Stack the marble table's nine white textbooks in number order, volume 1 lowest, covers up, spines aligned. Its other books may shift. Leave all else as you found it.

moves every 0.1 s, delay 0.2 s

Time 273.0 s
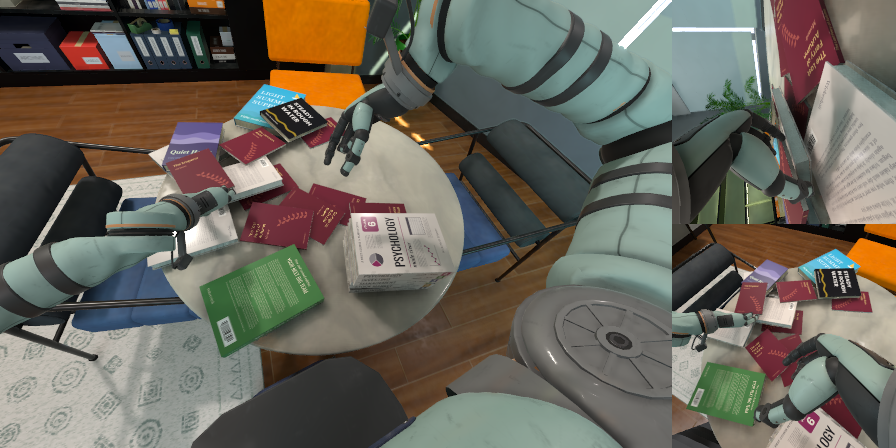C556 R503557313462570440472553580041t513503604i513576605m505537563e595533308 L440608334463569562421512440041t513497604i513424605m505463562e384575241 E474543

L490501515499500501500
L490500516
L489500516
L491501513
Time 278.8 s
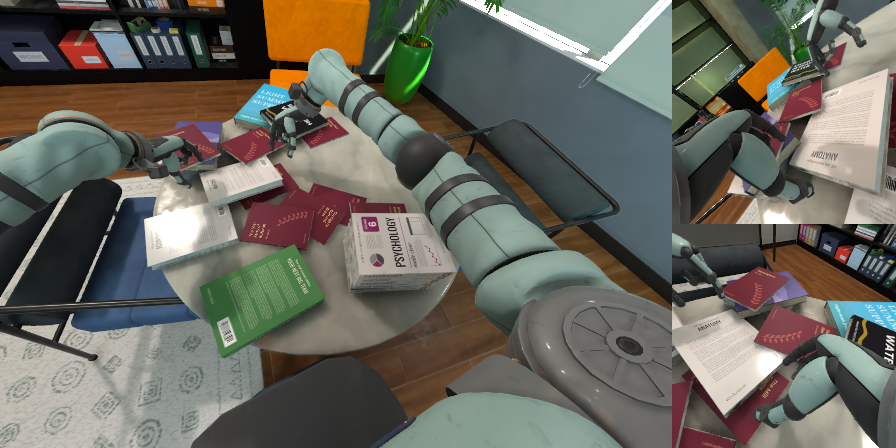C556 R473601370485580442429532563041t513503604i513576605m505537563e538562323 L427601346520597512492514401041t513497604i513425605m505463562e387564250 E474543

R498500501 L495503498493490486500
L495503497492491486500
L495503497492491486500
L495503498493491486500
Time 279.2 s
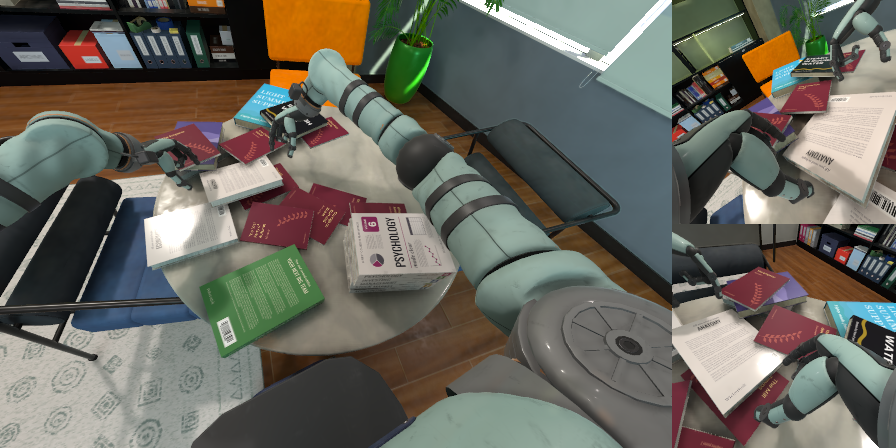C556 R473601370485580442429532563041t513503604i513576605m505537563e538562323 L426602345540592506508503400041t513497604i513425605m505463562e387564249 E474543

L495503498493491487500
L495503497493491488500
L496503497493491488500
L496503499495494491500
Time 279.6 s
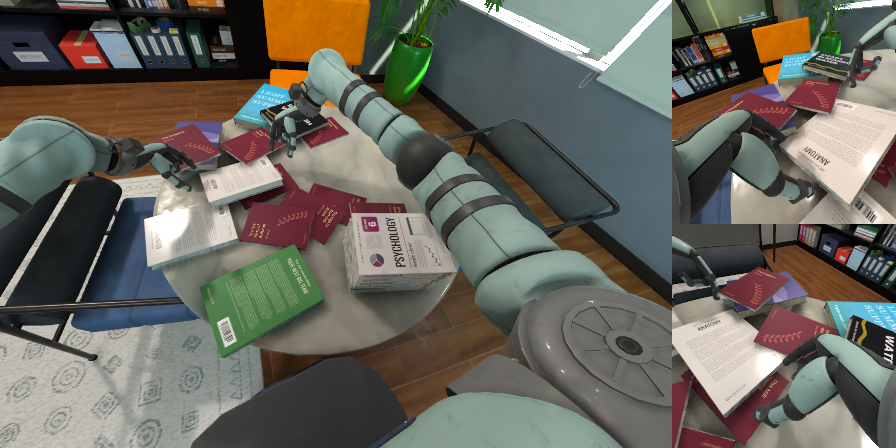C556 R473601370485580442429532563041t513503604i513576605m505537563e538562323 L426602343557582502521488403041t513497604i513425605m505463562e386566248 E474543

L497502500497496494500
L498501500
hold
hold
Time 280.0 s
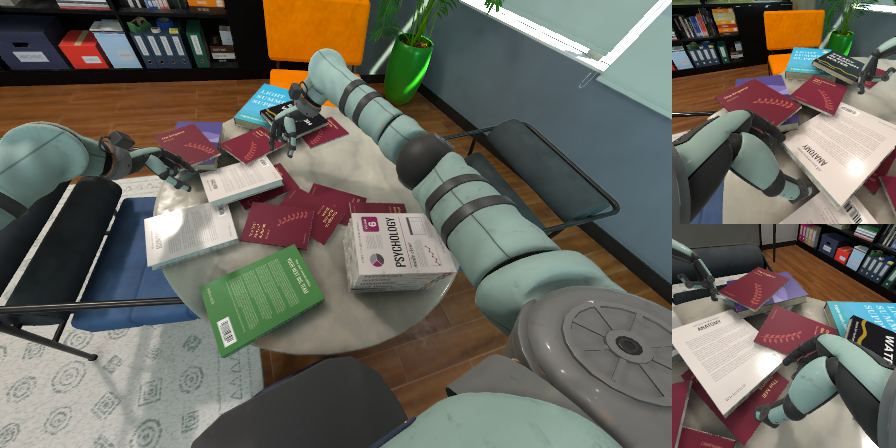C556 R473601370485580442429532563041t513503604i513576605m505537563e538562323 L425603342566575503528479406041t513497604i513425605m505463562e386567247 E474543

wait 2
R498501502
R497503502
R497503502
hold
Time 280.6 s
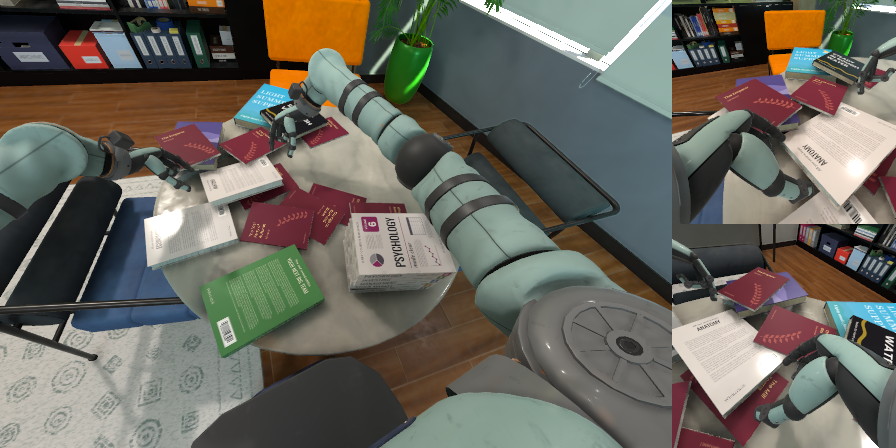C556 R473601370485580442429532563041t513503604i513576605m505537563e538562323 L425603342566575503528479406041t513497604i513425605m505463562e385567246 E474543

hold
R498501501 L499502501
R498506501 L499506501
R497511500 L499512501
R497517500 L499518501
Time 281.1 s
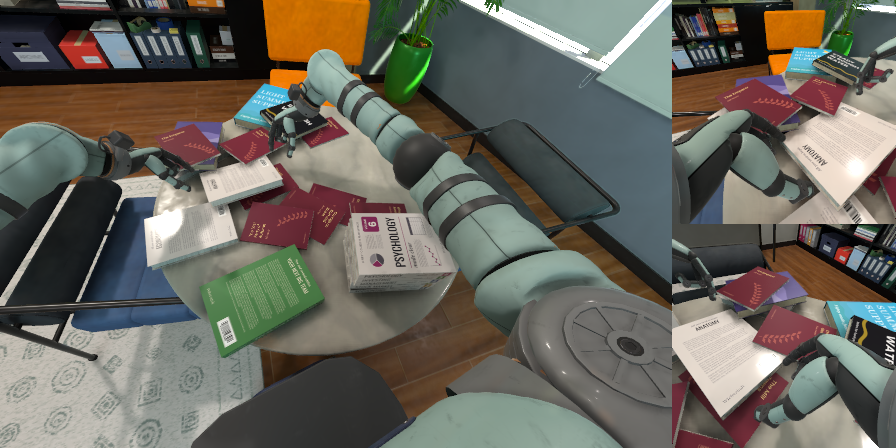C556 R473602370485580442429532563041t513503604i513576605m505537563e537562322 L425603342566575503528479406041t513497604i513425605m505463562e385567246 E474543

R498521501 L498521500
R499518502 L498518500
R499513501 L499513501
R498509500 L499510501
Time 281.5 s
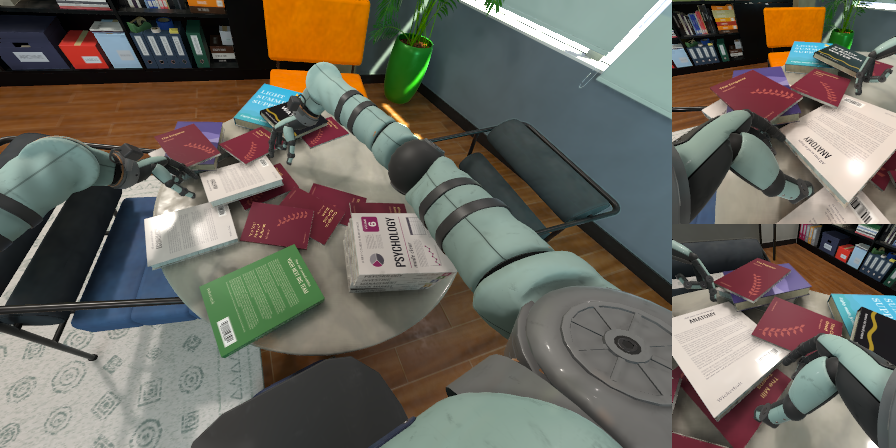C556 R472609370485580442429532563041t513503604i513576605m505537563e535565321 L425610342566575503528479406041t513497604i513425605m505463562e387570246 E474543

R499506501 L499507501
hold
R498502501
R495501499 L499501501
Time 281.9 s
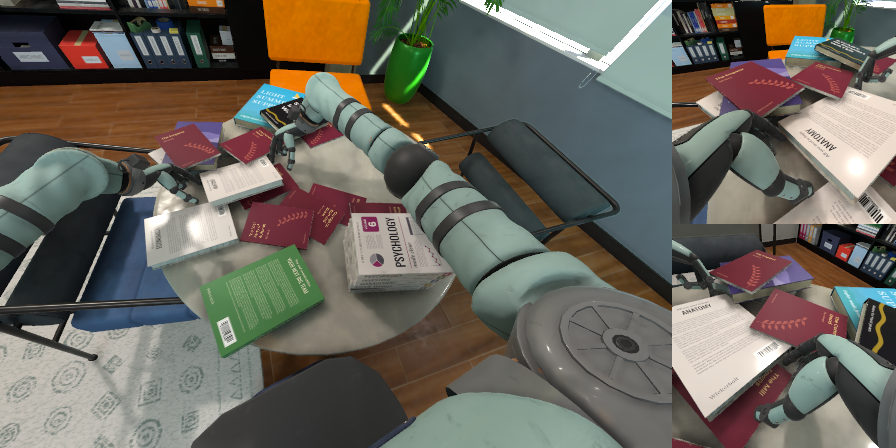C556 R472613370485580442429532563041t513503604i513576605m505537563e534566321 L425614342566575503528479406041t513497604i513425605m505463562e388573246 E474543

R493501498 L500501502
R492501497 L503501503
R492500496 L505500504e503494506
R495499495 L505499501
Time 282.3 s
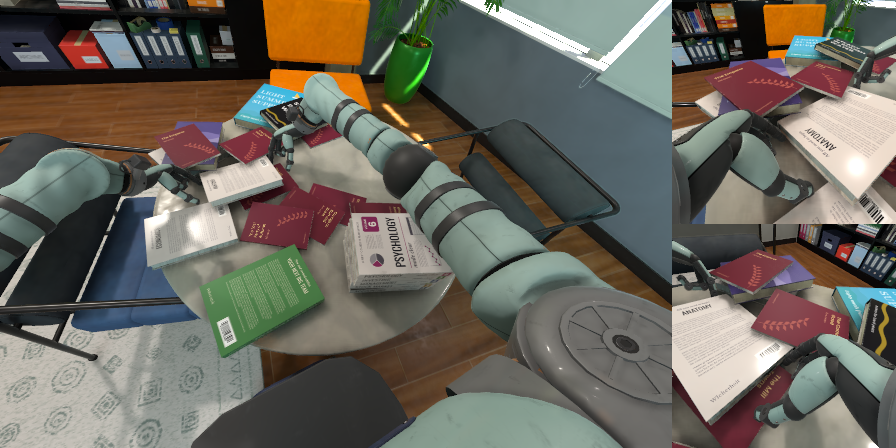C556 R471613369485580442429532563041t513503604i512576605m505537563e533566321 L425614342566575503528479406041t513497604i513425605m505463562e388573247 E474543

R498497494500499500500 L505498497i502499500
R500491493501499501500i503502501 L506491494501501500500
R501483491502499502500i504502501 L506483493503501500500i504499501
R502473490503499503500i505502501 L506474493504501501500
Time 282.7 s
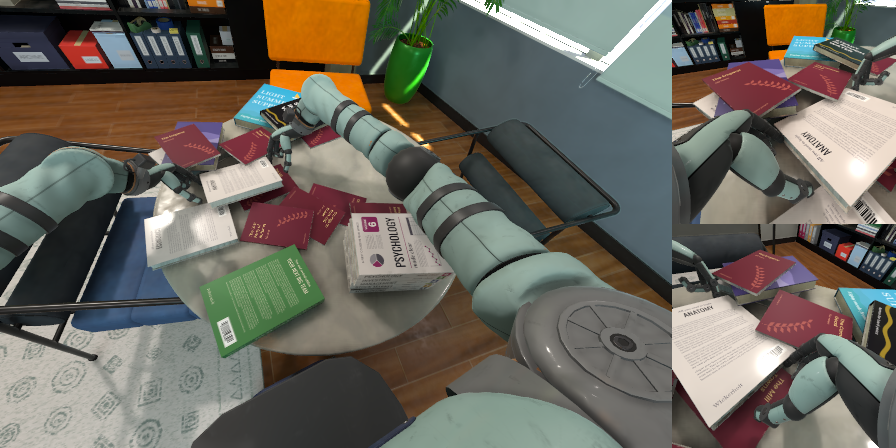C556 R470612368485581443430532563040t513503604i510574605m505537563e536567321 L427613342566575503529479407040t513497604i510425605m505463562e388571247 E474543

R502466490503499503500 L506467493504501501500i505500501
R502463488504499503500i505502500 L508463491504501502500
R503461486504499504500i505502500 L509461488505501502500i506500501
R505458485504498504500 L510458487505502502500
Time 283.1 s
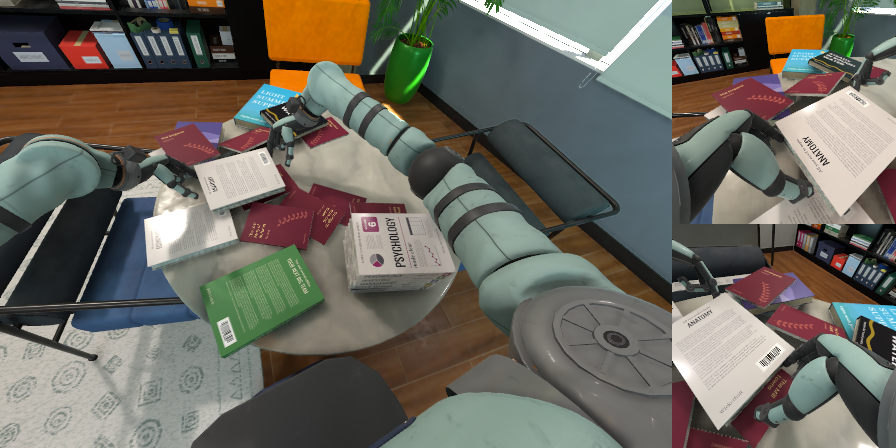C556 R472602364483583447429527565040t513503604i511575606m505537563e546566322 L429603339564577507530484406041t513497604i510424605m505463562e383566243 E474543

R504455485503498503500i505502500 L510457488504502501500
R502453487502498503500i506503500 L509454490504502501500
R501451489502498503500 L507452492503502501500i506499500
R500452490502498502500 L506453494502502500500
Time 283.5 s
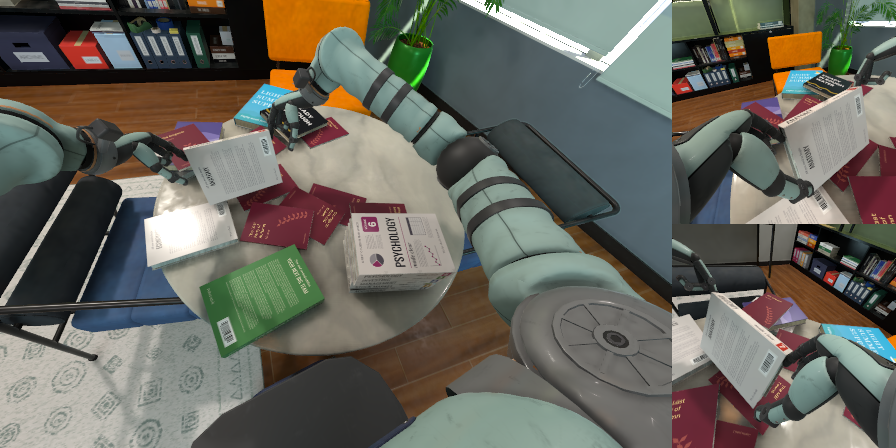C556 R475583359480586453428519567040t513503604i511574605m505537563e557560323 L432584333560579513531492405040t513497604i512425606m505463562e377557239 E474543

R499456491i506503500 L506457495502502500500
R498467493500499502500 L505467496502502500500
R497478495i506504500 L504478498i506497500
R497489497500498501500 L503490500501502499500i506496500
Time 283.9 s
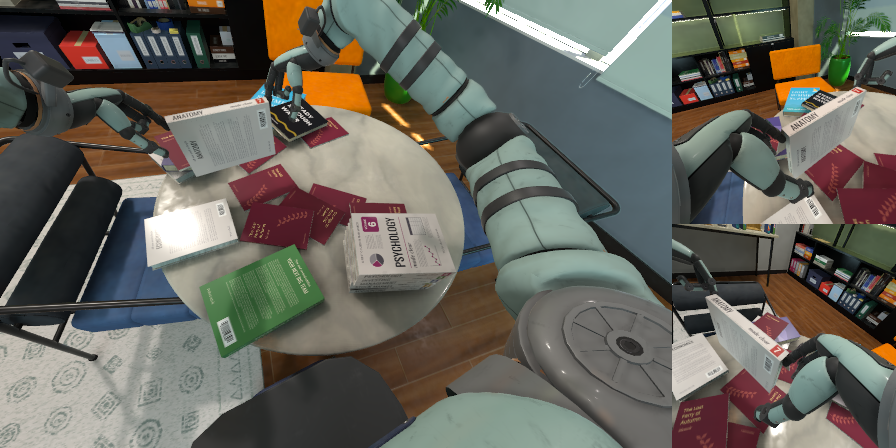C556 R477563356478587456428515567040t513503604i512574605m505537563e560550324 L434564330558580516531496405039t513497604i512427605m505463562e376546238 E474543

L503497501
Li505495500
Ri506504500
R495499497 B499500499
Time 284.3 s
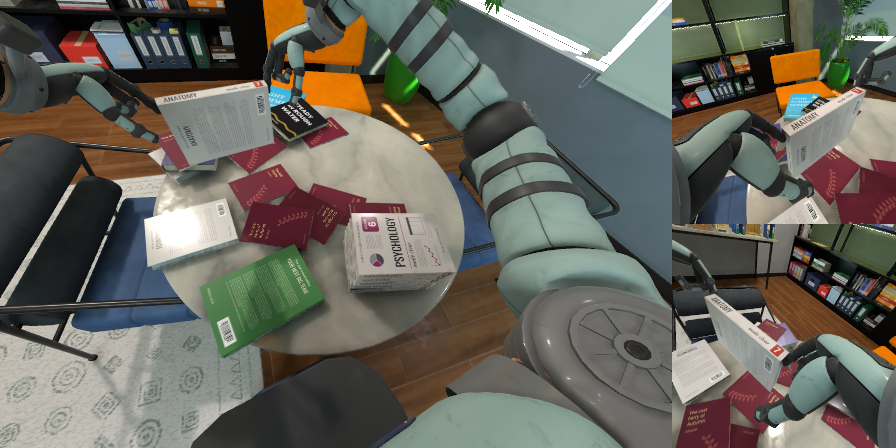C556 R478557355477587457428514568041t513503604i512575605m505537563e560547324 L434558329558580516531497405040t513497604i513426605m505463562e376543238 E474543

B493499491
Ri507504501 Li505496500 B482498476
B469498460
B458498448
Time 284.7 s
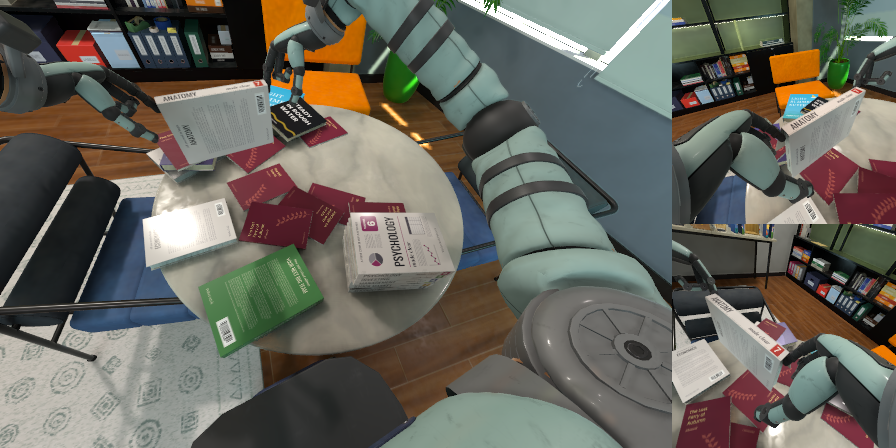C557 R478558355477587457428515568041t513503604i512576605m505537563e561547323 L434559329558580516531497405040t513497604i513425605m505463562e376543237 E474543

Li506497501 B451497439
Ri507503500 Li506498501 B448497435
B450498436
L502502503i506499501 B454498441
